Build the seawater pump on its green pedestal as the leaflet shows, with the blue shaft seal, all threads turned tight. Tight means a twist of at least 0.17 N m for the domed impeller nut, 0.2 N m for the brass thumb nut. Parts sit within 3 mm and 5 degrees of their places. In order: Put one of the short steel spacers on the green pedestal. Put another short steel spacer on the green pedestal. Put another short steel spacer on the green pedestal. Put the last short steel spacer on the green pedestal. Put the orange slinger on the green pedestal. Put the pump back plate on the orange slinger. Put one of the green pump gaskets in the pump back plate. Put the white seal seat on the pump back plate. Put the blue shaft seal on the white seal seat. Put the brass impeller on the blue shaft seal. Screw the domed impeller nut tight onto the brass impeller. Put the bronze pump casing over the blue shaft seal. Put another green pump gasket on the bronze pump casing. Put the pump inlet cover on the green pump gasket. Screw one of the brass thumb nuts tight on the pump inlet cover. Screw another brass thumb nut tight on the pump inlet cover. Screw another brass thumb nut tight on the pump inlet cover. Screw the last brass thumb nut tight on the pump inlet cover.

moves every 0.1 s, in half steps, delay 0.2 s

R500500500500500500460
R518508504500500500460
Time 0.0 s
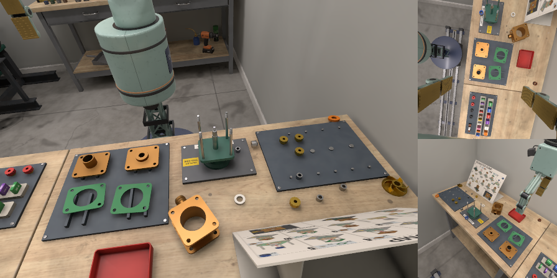C545 R407543352500600500511500401176e414390447

R544520509500500500460
R575532514
R596538518500500500460
R604542522500500500460
R607544522499500498460
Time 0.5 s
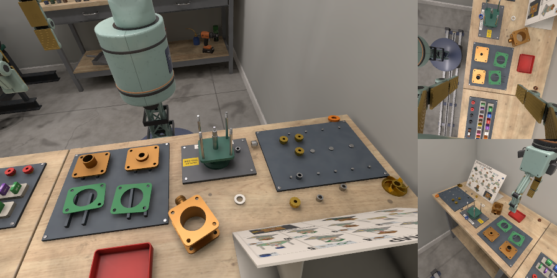C545 R424550355499600500510500401136e420390446

R607544522500500497460
R606544521500500497460
R606544521499498496460
R607546522501498494460
R607546522501500494460
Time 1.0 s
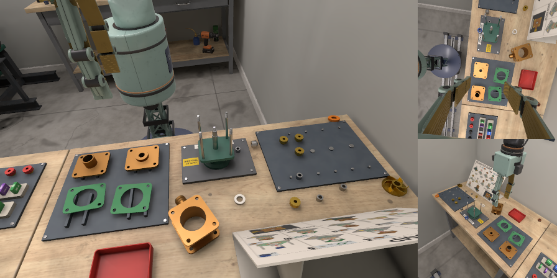C545 R451562361498600500511500401071e434393442

R607546520499500496470
R607546522
R606546521
R606548521
R606548518
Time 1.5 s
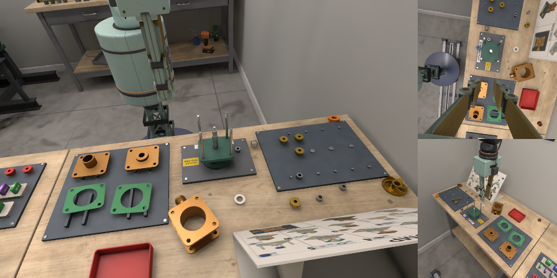C545 R478574367498600499511500401034e450398437

R606550521
R604550519
R600552520
R597554520
R576554515
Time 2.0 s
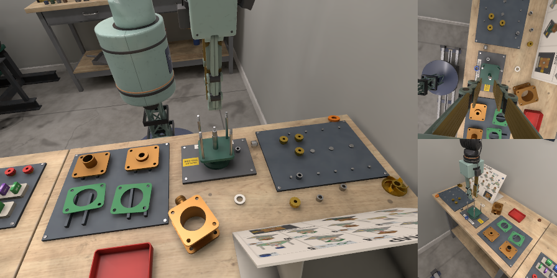C545 R505588372498600500511500401034e469407432

R548552507
R520564503
R506588501
R500608500
R499614498500500497500
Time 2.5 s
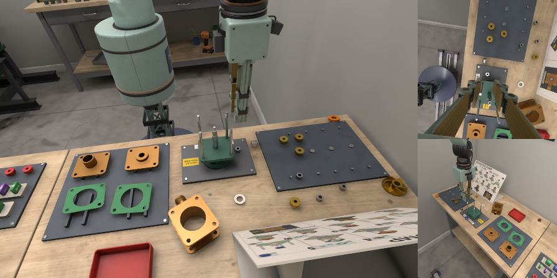C545 R514603374499600500511500401034e481418424

R499600498
R500578497
R500546500
R500518500
hold
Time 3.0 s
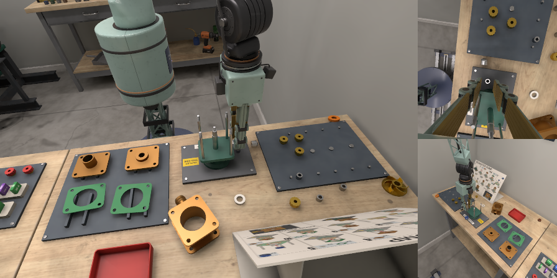C545 R514626374499600501511501401034e489433412

hold
R500504500
R500518500
R502530499
R503532498
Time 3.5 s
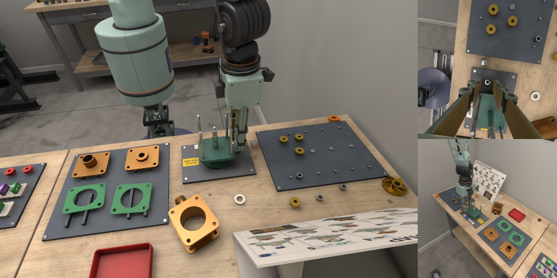C545 R514628374500600500511500401034e489434411

R502524499
R500516500
R500512500
hold
hold
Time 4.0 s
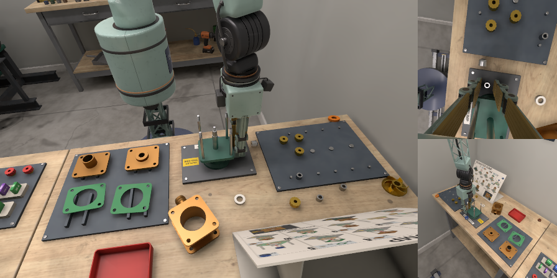C545 R514634374500600500511500401034e491439408

hold
R500500500500500500474
hold
hold
hold
hold
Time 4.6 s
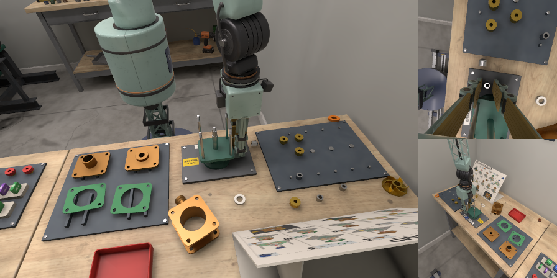C545 R514634374500600500511500401019e492439408

hold
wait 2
R500472500
R500444500
R498414501
R500402500
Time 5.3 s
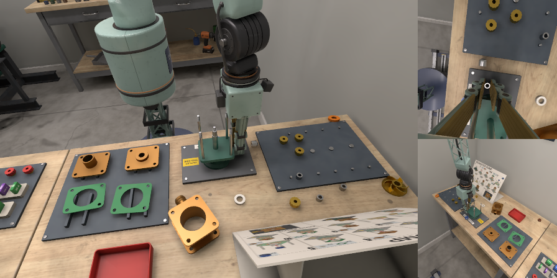C545 R515629374500600500511500401015e490435411

R498394501
R498392501
R500398500
R498400501
R491418504
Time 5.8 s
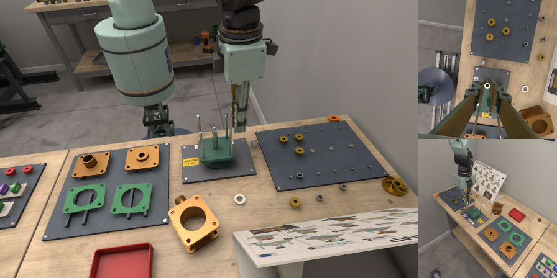C545 R514602374501600499511499401015e480416425

R480444507
R467476512
R461500514
R468522511
R483534508
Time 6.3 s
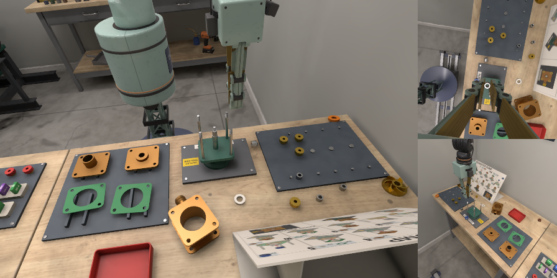C545 R508589376501600500511500401015e472408432

R494526502
hold
hold
hold
R500502500
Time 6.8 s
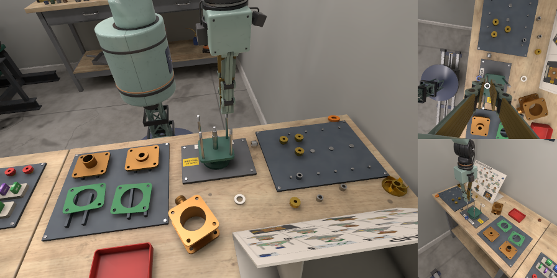C545 R506594377500600500511500401015e473410430

R500506500
R500510500
R500512500
R500510500
R500510500
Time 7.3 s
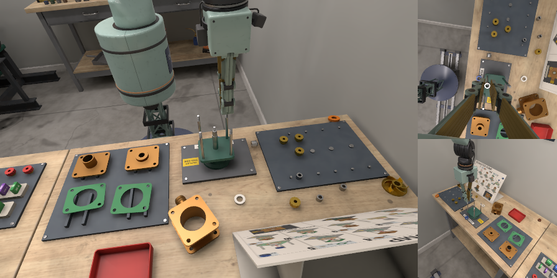C545 R506596377500600500511500401015e473411429

R500510500
hold
R500502500
hold
hold
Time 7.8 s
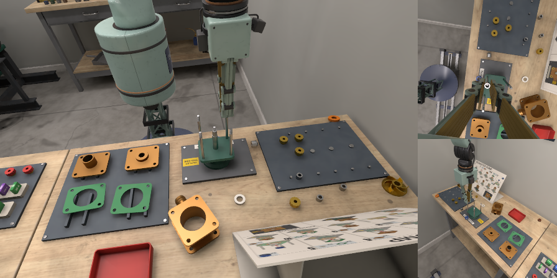C545 R506598377500600500511500401015e474412428

R500528500
R500558500
R502582499
R500584500
R500574500
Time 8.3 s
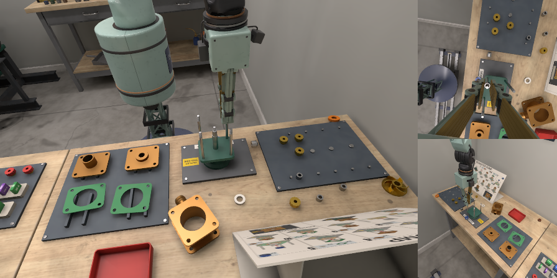C545 R506608377499600501511501401015e478418422

R500560500
R498536501
R500520500
R500508500
hold
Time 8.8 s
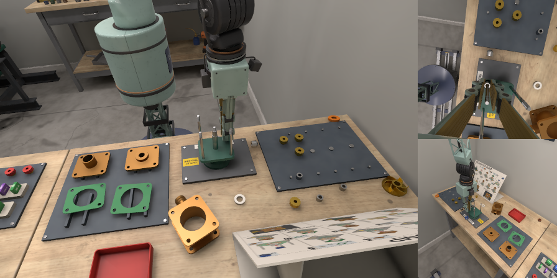C545 R506622377500600500511500401015e483427414

hold
R500500500500500500510
hold
hold
hold
R500484500
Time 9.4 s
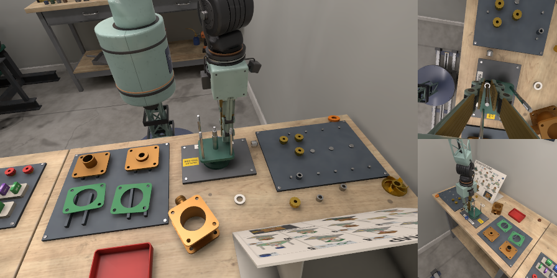C545 R506622377500600500511500401025e483427414

R500454500
R500420500
R500398500
R500396500
R500404500
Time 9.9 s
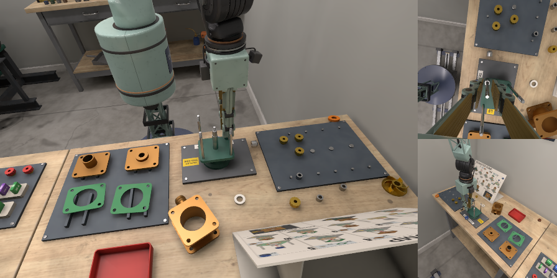C545 R506607377500600499511499401025e477417422

R510432493501502502509
R527464482501504502500
R549498468503506500500
R571524454503506500500
R586540445500506500500
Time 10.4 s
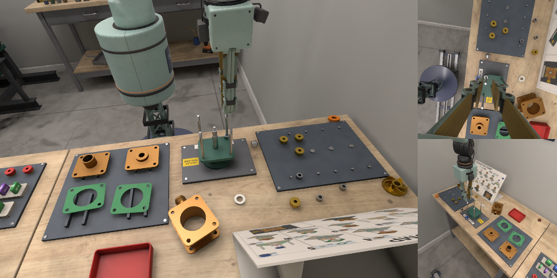C545 R509592375500600499509499400031e475411430

R590550443500506500500
R588554444499504498500
R587560442498504497500
R585564446495504496500
R583564448495504496500
